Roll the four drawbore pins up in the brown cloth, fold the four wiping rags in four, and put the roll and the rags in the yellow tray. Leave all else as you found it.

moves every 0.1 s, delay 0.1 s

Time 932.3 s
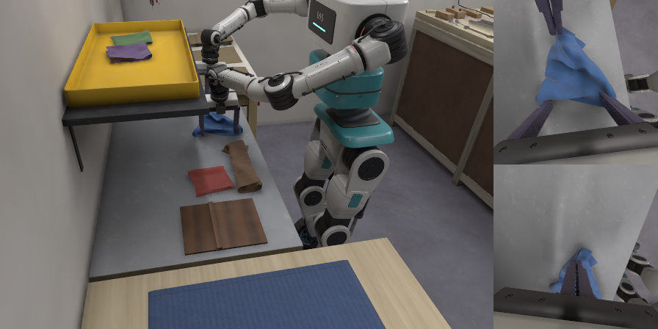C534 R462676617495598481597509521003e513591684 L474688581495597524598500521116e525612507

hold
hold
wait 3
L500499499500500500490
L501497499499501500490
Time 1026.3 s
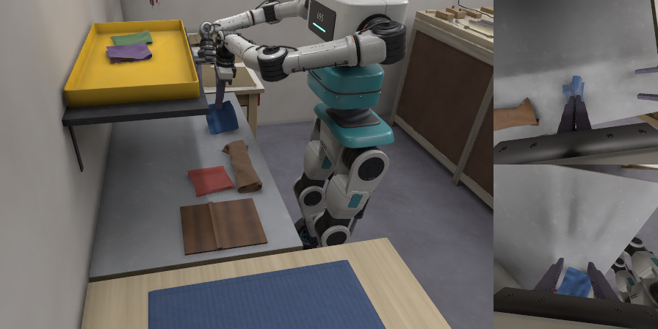C534 R462670635507582443598507521060e528600693 L473665590484599506480490598004e520596520

L505479496496504499500
L505481497496507499500
L504484495497509501500
L504486494497512502500
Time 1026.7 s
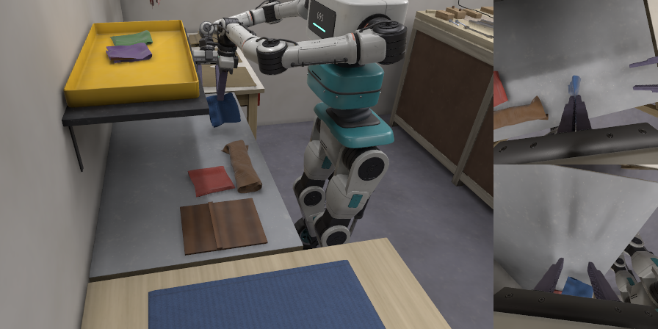C534 R461670635507582443598507521060e528600693 L476655589485599502489496599004e519591520

L505488493497515502500
L505490493497516502500
L505491492498515503500
L505491491498515503500e499492484
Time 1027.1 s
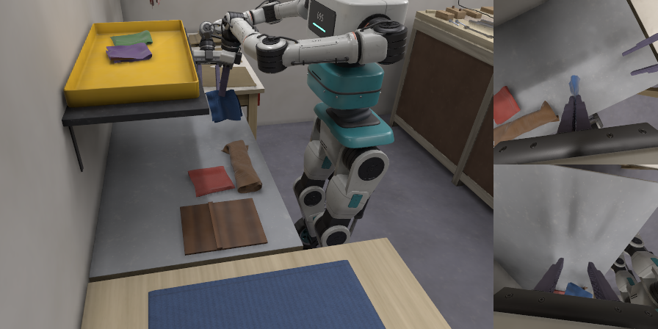C534 R461670635507582443598507521060e528600693 L478650586481598502511500599004e518588515

L505491491497516502500e499491487
L505492490497516502500e500493485
L505492490497515502500
L505490490498515503500
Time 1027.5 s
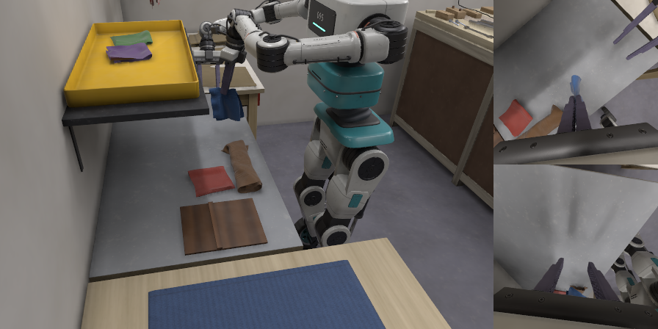C534 R461670635507582443598507521060e528600693 L480646581477597503534505594004e518585509

L504490490497515503500
L504489489497516502500
L504488489496516502500
L504487489496516502500
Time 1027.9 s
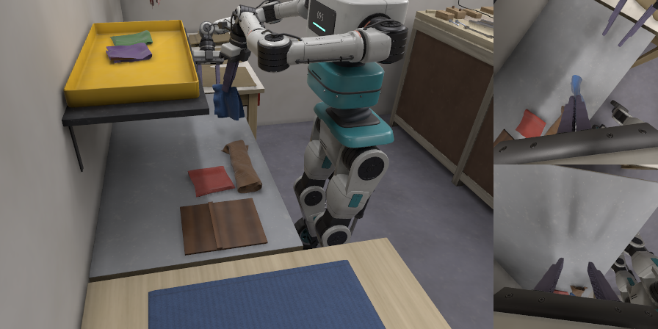C534 R462670635507582443598507521060e528600693 L482642578475597505553510585004e518583502

L504487489496516502500
L504487488495517503500
L504486488495517503500
L504485488495516502500
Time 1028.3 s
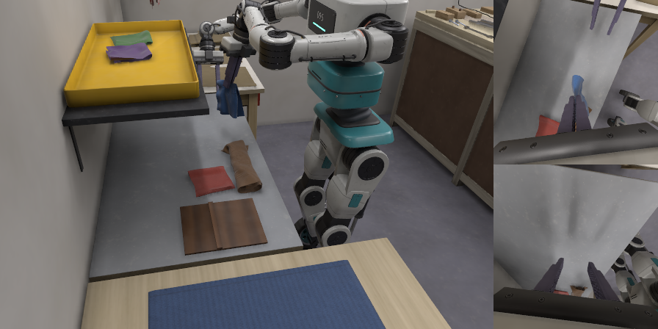C534 R462670635507582443598507521060e528600693 L484635572471596505573519565004e519579496

L504484487495516502500
L504484487496517503500e505486485
L504484487496517502500
L503484486495516502500
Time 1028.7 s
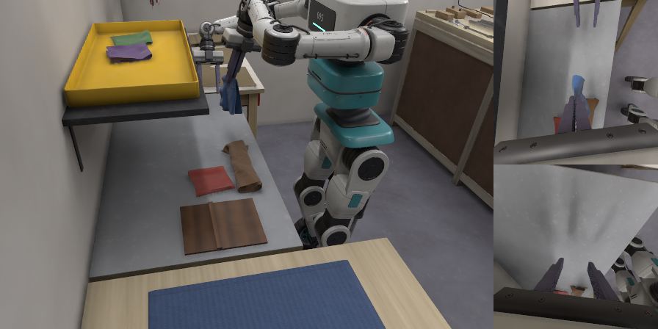C534 R462671635507582443598507521060e528600693 L485629567469595506585525546004e521574490

L503484486495516502500
L503487489497513502500
L502490493498509502500
L500495496
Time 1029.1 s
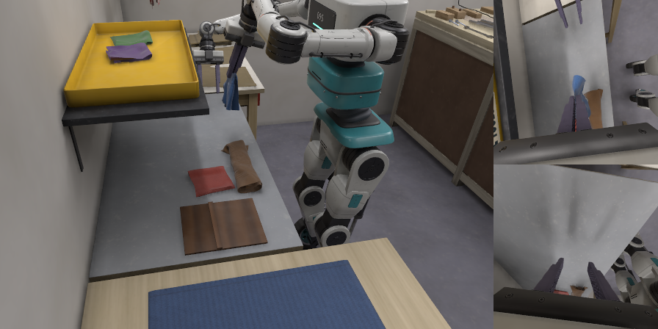C534 R461670635507582443598507521060e528600693 L487623561468594508592530524004e524570483

L500499499499501500500
hold
hold
hold
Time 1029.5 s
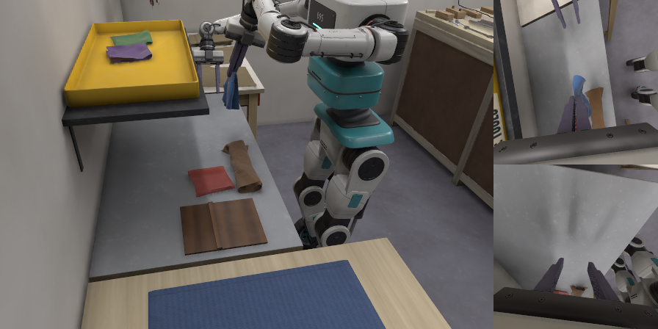C534 R461670635507582443598507521060e528600693 L487621560467594508593531520004e524569482

hold
hold
hold
hold
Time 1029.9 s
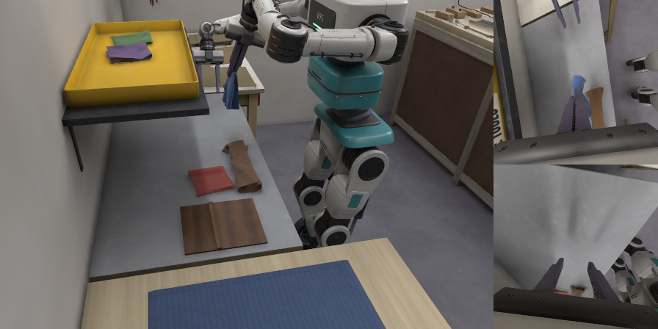C534 R462670635507582443598507521060e528600693 L487621560467594508593531520004e524569483

L500493496500500501500
L501485492
L502477487500500502500
L502472485499500503500
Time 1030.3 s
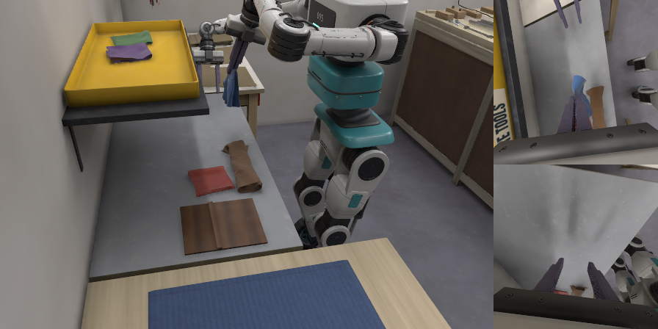C534 R462670635507582443598507521060e528600693 L487617558466594508593532520004e525568481

L502470485499500503500
L502470485499500502500
L502470485499500503500
L502469486499500503500
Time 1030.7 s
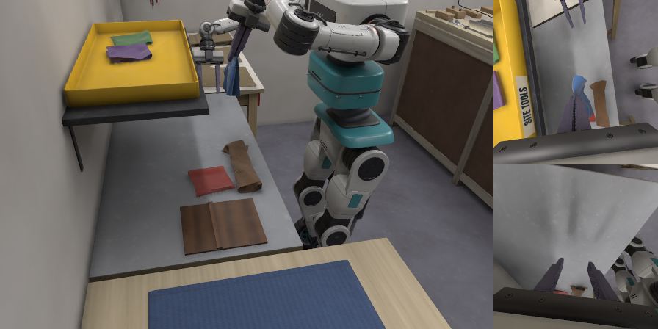C534 R462670635507582443598507521060e528600693 L488604551462592507591536520004e528562476

L502469486499500503500
L501469486499500503500e510483493
L500469486499500503500e510483493
L499468488499500504500e510483495
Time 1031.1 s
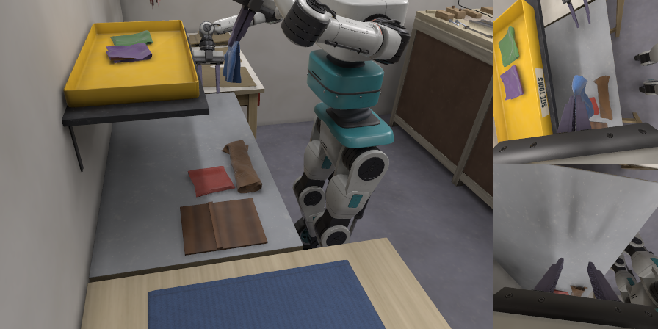C534 R461670635507582443598507521060e528600693 L489590545457590506589541520004e532556473

L497467488499500504500e514477495
L496466488499500504500e516476495
L495467487499500504500
L494470487499500504500
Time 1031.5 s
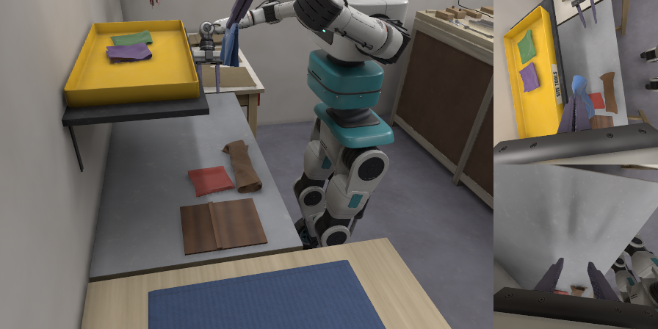C534 R462670635507582443598507521060e528600693 L488575540452588505587546519004e538546470

L491472486499500505500
L488473485498500506500
L483475483498500507500
L477476482498500508500
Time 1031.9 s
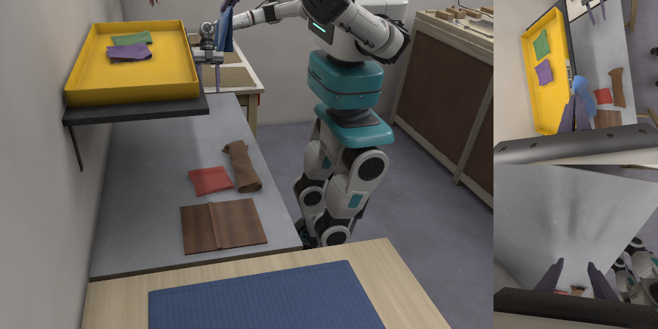C534 R462670635507582443598507521060e528600693 L483563533446584503583553518004e541543469

L473480482498500508500
L470486485498500508500
L469493489499500508500e500502498
L468497492499500507500
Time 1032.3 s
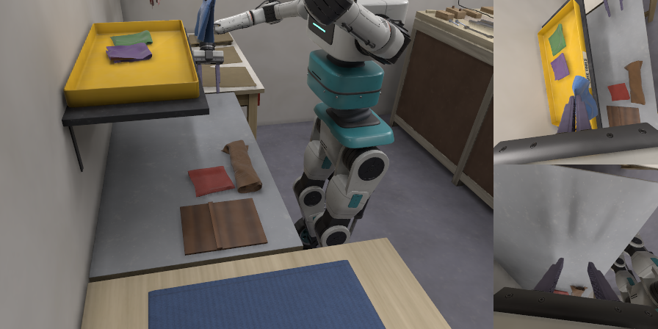C534 R462670635507582443598507521060e528600693 L471556526437578501577562516004e542542468

L467498493499500507500
L466500493499500506500
L465500493499500507500
L465499493498500507500
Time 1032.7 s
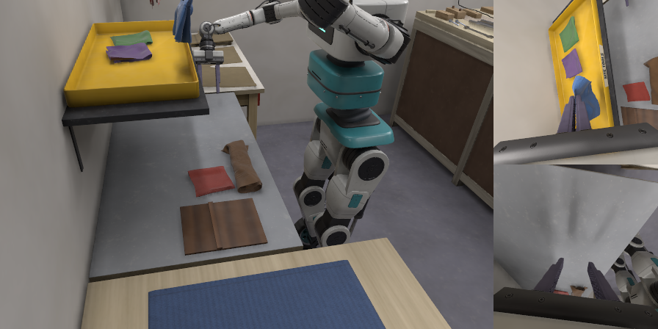C534 R462670635507582443598507521060e528600693 L458555523431573500572568515004e540544469

L465499492498500507500
L465500493499500506500
L466501493499500505500
L467503493499500505500
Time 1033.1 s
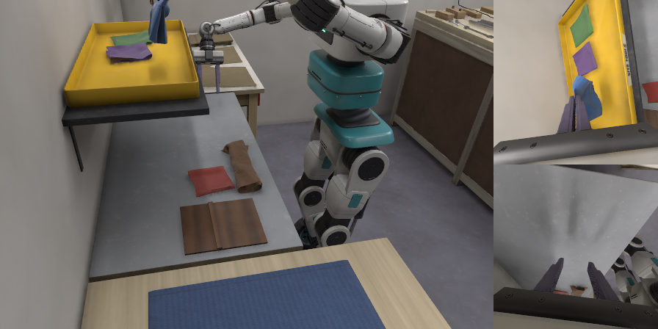C534 R462670635507582443598507521060e528600693 L443555520425566499565574514004e537547472

L467505493499500505500
L466506493500500504500
L467508492500499504500
L468509493499500505500
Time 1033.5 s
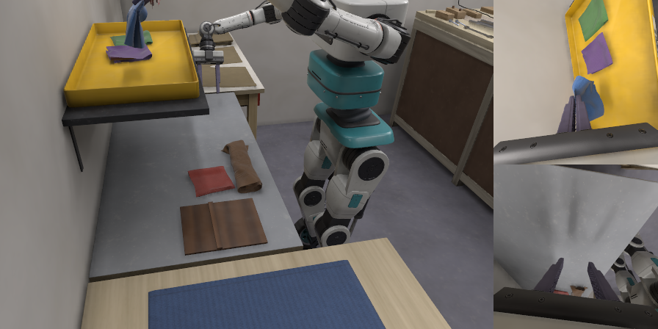C534 R462670635507582443598507521060e528600693 L428557517421562498561578513004e532550476

L469510494499500505500
L471511494499500504500
L473515494
L475518494500500502500
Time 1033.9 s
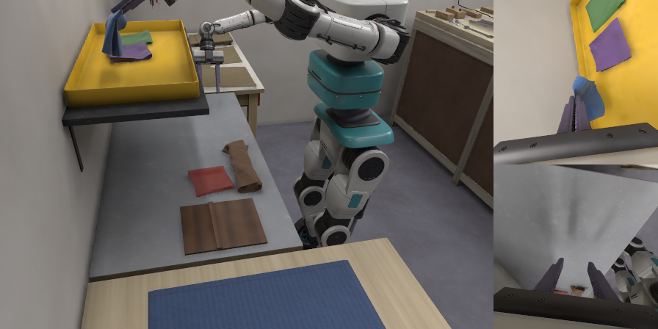C534 R461670635507582443598507521060e528600693 L413563513418557497556582512004e528555481

L480517496
L487512497
L494506499
hold
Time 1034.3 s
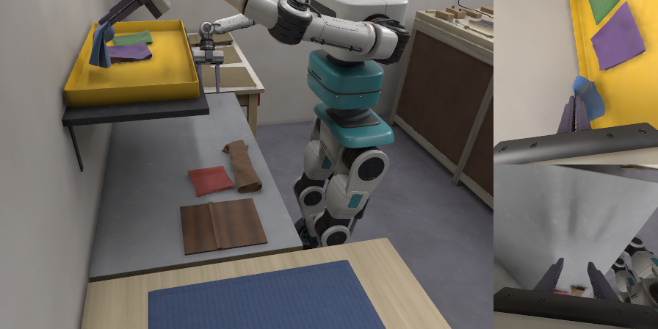C534 R461670635507582443598507521060e528600693 L405569512417556497555582512004e525559485

hold
L501500500500500501500
hold
hold
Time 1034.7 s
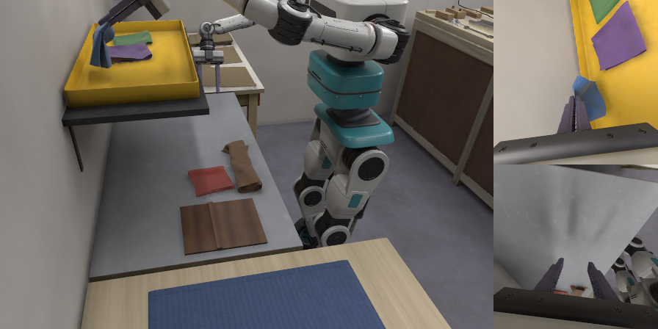C534 R461670635507582443598507521060e528600693 L405569512417555497555583512004e525559485

hold
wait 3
L497502500
L494504499
L492506498
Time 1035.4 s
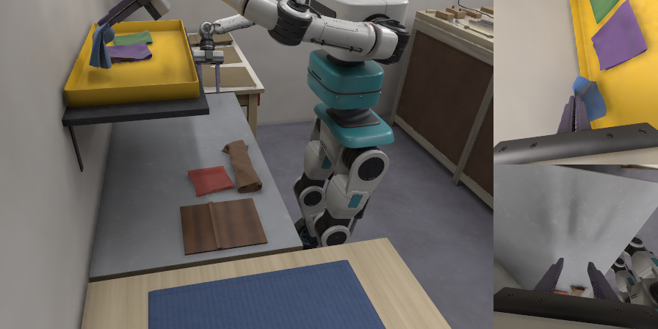C534 R462670635507582443598507521060e528600693 L405570512417555497555583512004e525559485

L493507499
L497509500
L501509500500499499500
L505509500
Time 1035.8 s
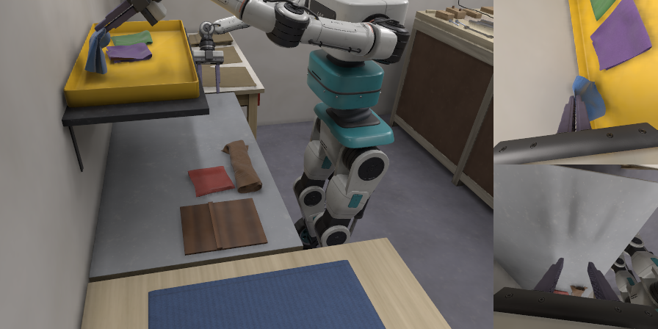C534 R462670635507582443598507521060e528600693 L402573511417555497555583512004e524561486

L508510502500500498500e504501491
L510510502
L511509502501500498500
L511509502501500497500
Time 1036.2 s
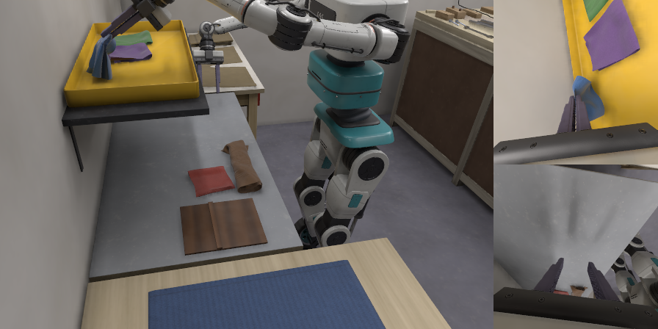C534 R461670635507582443598507521060e528600693 L406577512418557497557582512004e525562483

L510509502500501497500
L509509503500501497500
L509508502501500497500
L510508502501500497500
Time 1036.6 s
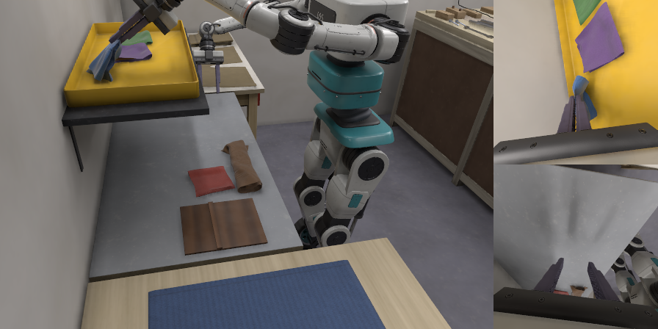C534 R462670635507582443598507521060e528600693 L410581513421561498560579513004e526563480

L510508502501500497500
L509509502500499497500
L509510502500499496500
L509511502500499496500
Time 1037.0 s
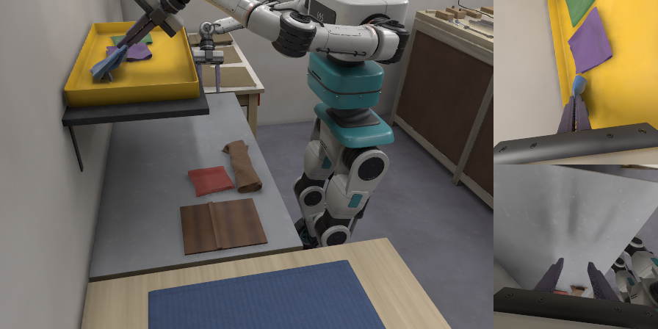C534 R462670635507582443598507521060e528600693 L415585514423564497563576514004e527564478

L509511501500499495500
L509511501500499495500
L509511502500499495500
L508511502500499496500
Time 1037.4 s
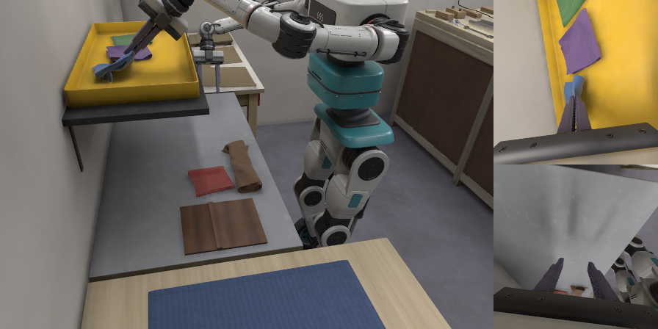C534 R462670635507582443598507521060e528600693 L419590514428569496568571515004e527565477

L508511503500499496500
L508510502500499496500
L507509502499499496500
L507508501499499497500
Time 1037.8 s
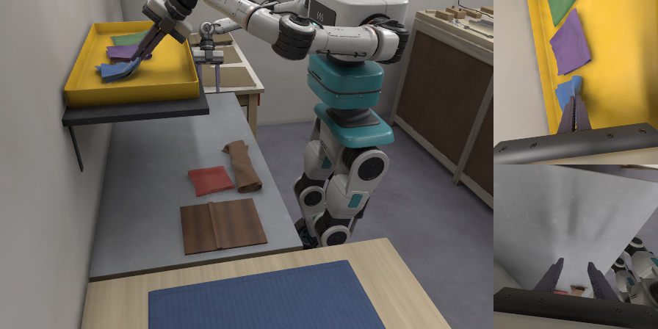C534 R462670635507582443598507521060e528600693 L422594515432574495572567516004e527566477

L507508501500499497500
L505506500500499497500
L503504501
L502502501500500499500
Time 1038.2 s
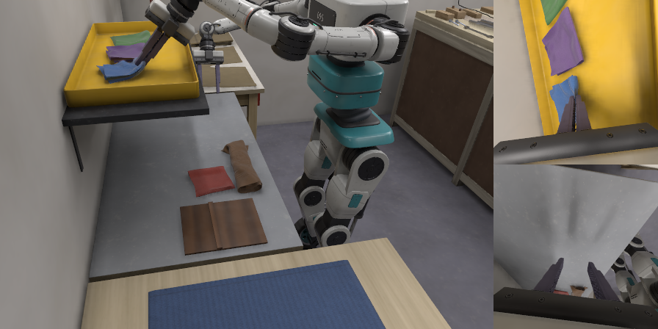C534 R462670635507582443598507521060e528600693 L424597516435576494575565517004e527566477

hold
hold
hold
L499499500500500500510
L498498500500500500511
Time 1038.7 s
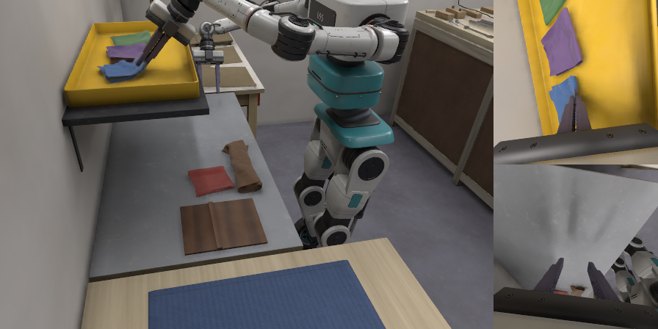C534 R462670635507582443598507521060e528600693 L425598516436576494575564516004e527566477

hold
L499498500500500500509
L500498500
L500498500
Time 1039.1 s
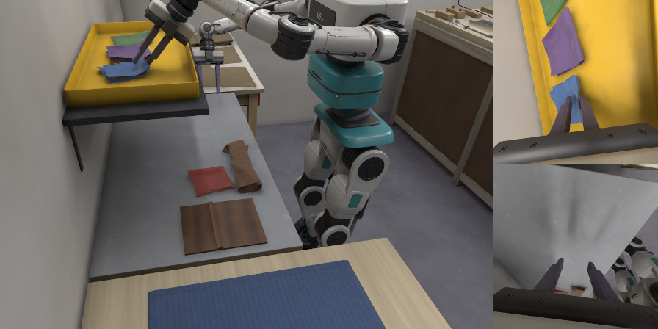C534 R462670635507582443598507521060e528600693 L424597516436576494575564517021e527566478

L502498500e501495499
L504499501
L507500501
L510500502
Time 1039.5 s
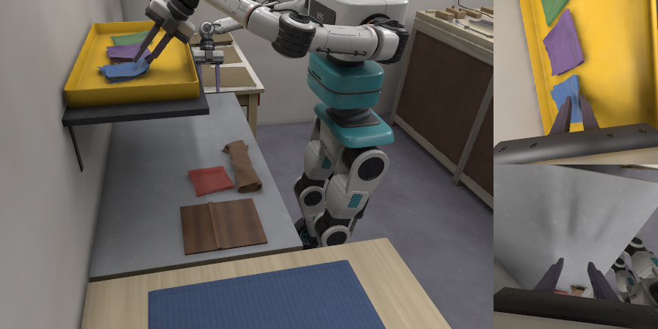C534 R461670635507582443598507521060e528600693 L425596516436576494575564516021e527564477

L511499502
L511499502500500500503
L512498503
L512498503
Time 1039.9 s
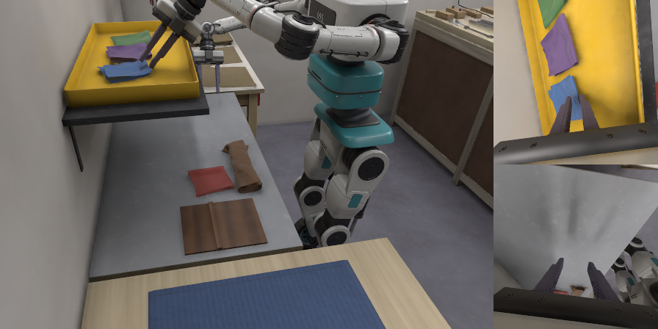C534 R462670635507582443598507521060e528600693 L430596517435576494575565516021e529565474

L512496502
L512494502
L512492503
L511490503
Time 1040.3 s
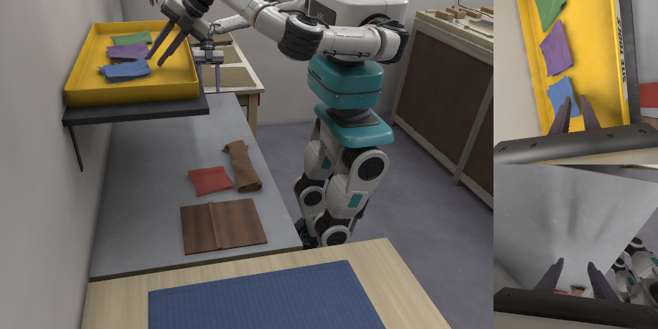C534 R462670635507582443598507521060e528600693 L435594518435576494575565516024e530564472

L509487502
L509486502500500499503
L506490501
hold
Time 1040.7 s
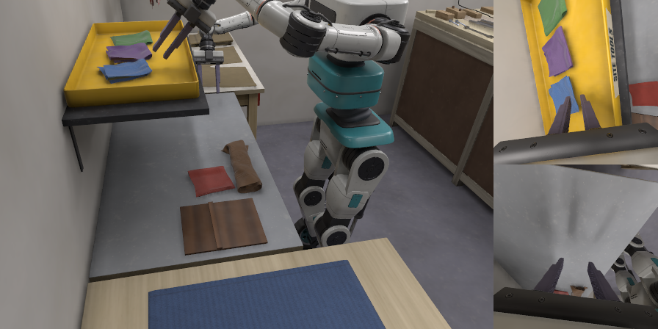C534 R462670635507582443598507521060e528600693 L440589519436576494575564517024e531561471

hold
hold
hold
hold
R499500497 L506490502500500499500
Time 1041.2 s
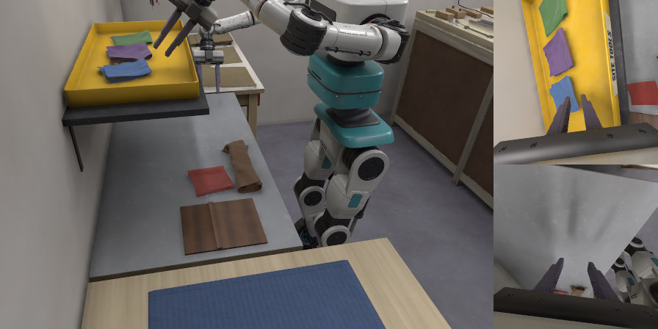C534 R462670635507582443598507521060e528600693 L440588519436577494575564517027e532561471

R498500494499500500500 L515479503500500497503
R497500489 L525474504501500496500
R496500485498500500503 L532476505501500495500e508482498
R495501480497500499500 L539487506501500493500e508486496
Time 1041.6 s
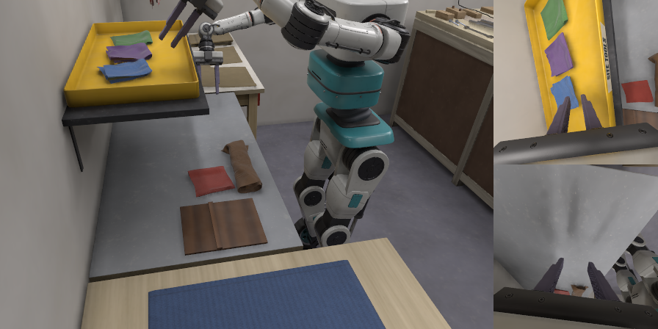C534 R461670632507581442598507521060e527601692 L446581521439579495577561517027e533557471

R493501477496500498500 L545498507501499492500e508492493
R491501473496499498500 L549505508501499491500e508496491
R489501471495499498500 L551508507501499491503e508496492
R490502471495500498500 L544510506502498491500e510491493
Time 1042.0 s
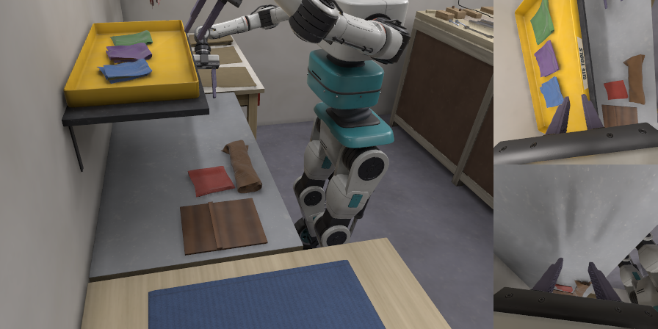C534 R458671622509578438598506521063e522605687 L465578524447585495583553518030e536552468

R492502471496500499500 L535512504502496490500e509491494
R493502472496500499503 L528516503504492491500e504497497
R494502474496499499500 L522522502506488492500e503501496
R495503474496499499500 L518529501506486492500e501505496
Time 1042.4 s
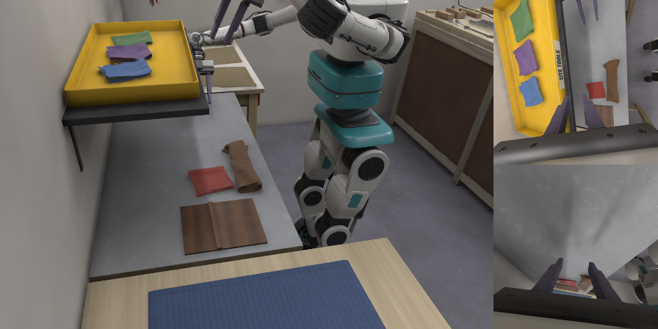C534 R454672610512573433598505522063e516610679 L481583526458591496587541526033e540550466

R496503474497499499500 L517534501506485492500e499511495
R496503475497499499500 L515539501506485492500e498516494
R496503475496499499504 L513541500506485492503
R498504475496499499500 L511541500506485492500
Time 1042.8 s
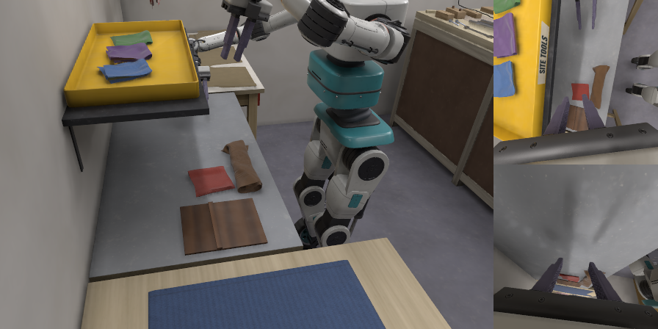C534 R452673598514569429597504523066e512613671 L489598526470595496583528548033e540554463

R499504476497499499500 L509540500506485493500
R500504477497499499500 L505537499506485495500
R501504477497500499500 L502534499505485497500
R501503478497500499500 L500531498504484499500
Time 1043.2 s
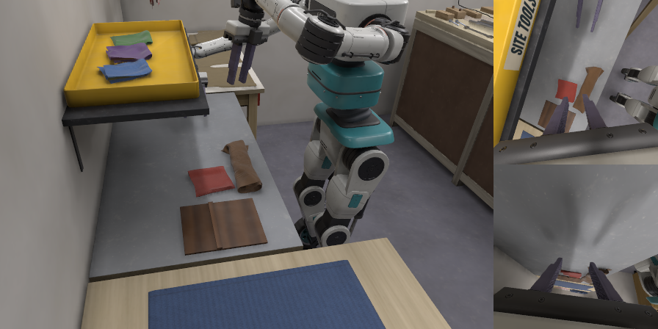C534 R451674589517565426597503525067e509616664 L493613526479598499573516566036e539563460

R501503479497499498500 L498530497504483501500
R501504480497499498500 L496529497504483502500e503511495
R502504480497500499503 L495528496503484502500
R502504480497500499500 L494528496503484501500
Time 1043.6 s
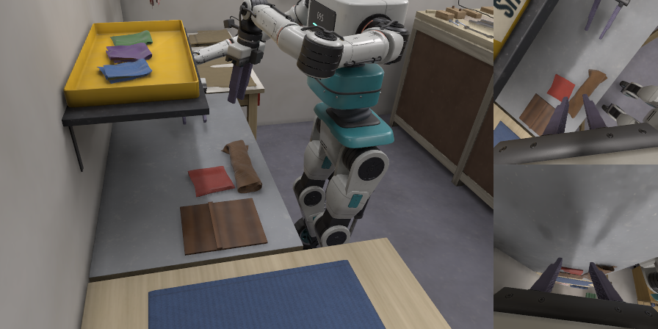C534 R452676578520561423597502526067e507619657 L492629525480598500551511585036e540569458

R502504480497500498500 L492528496503483501500
R502504479497499498500 L491529495503483502500
R503504478497499499500 L491529496503483502500
R504504477497500499500 L491530495503483502500
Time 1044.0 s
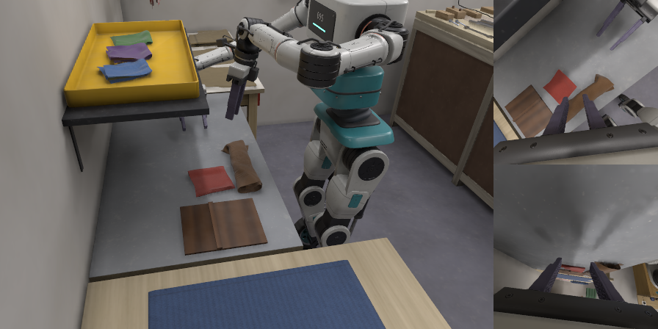C534 R453678569522557421596500527070e506621651 L488641523478597499528508596036e540576458

R505505477498500499500 L489531496503483502500
R506505475498499499500 L488532495502484502500
R506506473497500499500 L486534494501485501500
R507506471497500499500 L482535494499486501500e491515512
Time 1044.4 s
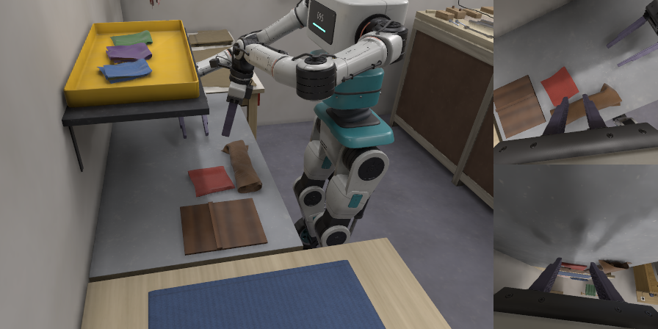C534 R455680559523553419596500528070e505623643 L484655521476597497502504600036e539584459

R508506469497500499500 L479537493498486500500e490514514
R509506467497500499500 L476537492499487500500e489518518
R509507467 L475537492499487500500e490519519
R508505473498500500500 L479530494499490501500e491515517
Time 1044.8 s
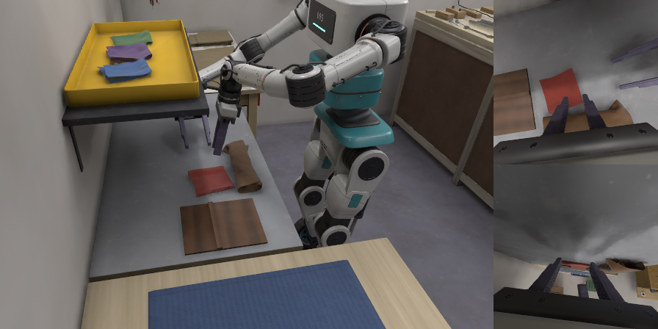C534 R458682547524549416596500528070e506625634 L476669518478597491483505598036e535591466

R506504482 L485520496499493501500
R503502492 L492509498
R501500497 L497502499
hold
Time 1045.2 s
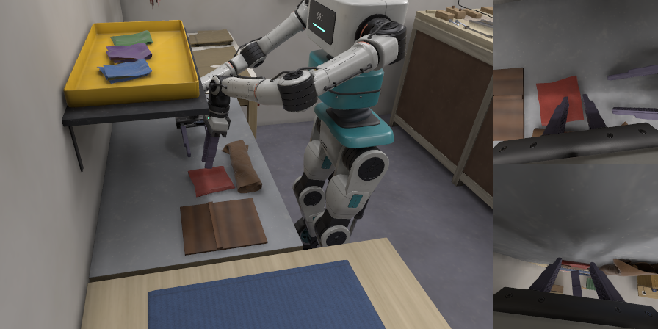C534 R462684537525547415596500528070e506626629 L468681516479597486470507595036e532596471

hold
R500501499 L500502501
R501501498 L500505501
R501501496 L500507501500499500500
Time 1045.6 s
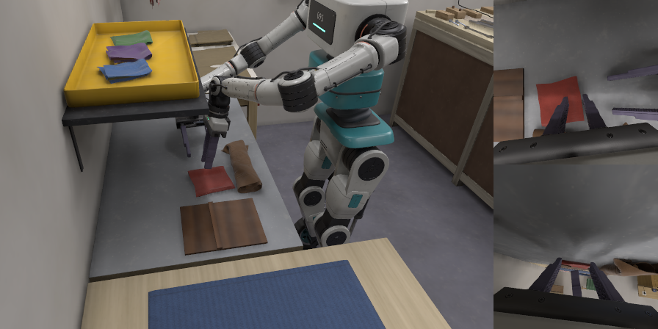C534 R462684536524547415596500528070e506626628 L468681515479597486470507595036e532596471

R501501495 L500508501
R501501495 L500509501
R502501495 L500509501
R502501494 L500508500
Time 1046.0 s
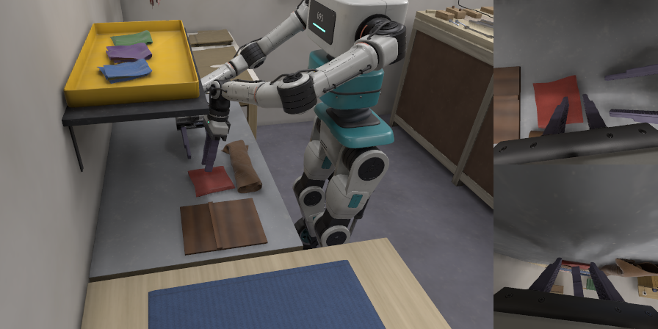C534 R462685534524547415596500528070e506626627 L468685516479597486469507595036e532598472

R502501494 L500508500
R501501495 L500506500
R501501497 L500504500
hold
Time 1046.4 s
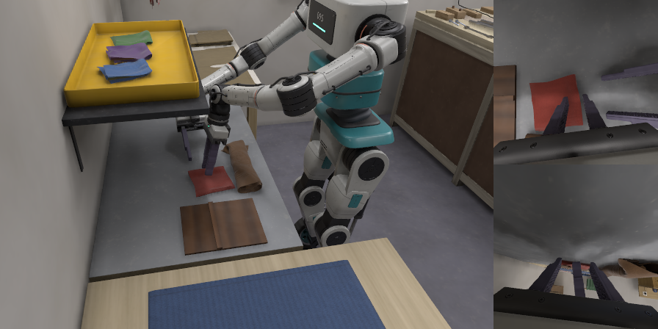C534 R463685532524547415596500528070e507626625 L468688516479597486469507595036e532600473

L500501500
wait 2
L500501499499500500495
L501501497499500500490
L501501496499500500500
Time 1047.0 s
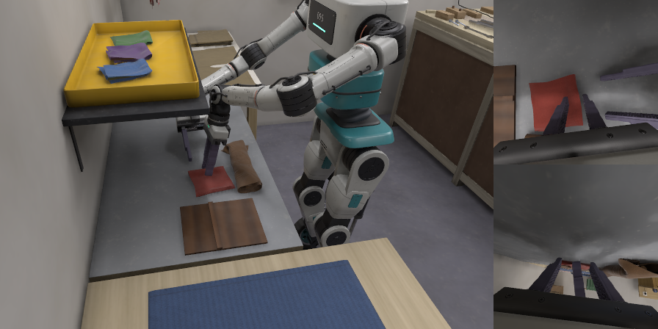C534 R463685532524547415596500528070e507626625 L468688516479597486469507595035e532600474

L501501496499500499484
L501501497499500499500
L501501497499500500492
L501501496499500500500
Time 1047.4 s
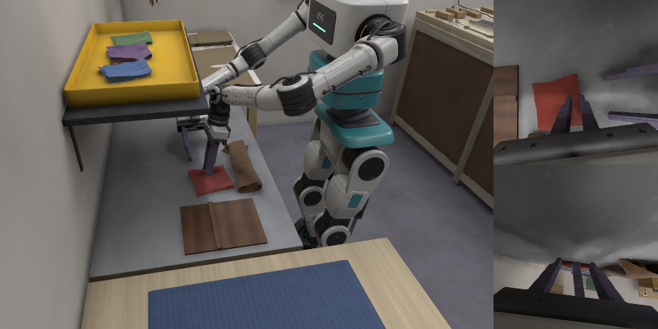C534 R463685532524547415596500528070e507626625 L468688515479597484469509595020e532600473

R500500499 L501502497499500500495
L501502497
L501502497
L501502497500500499490
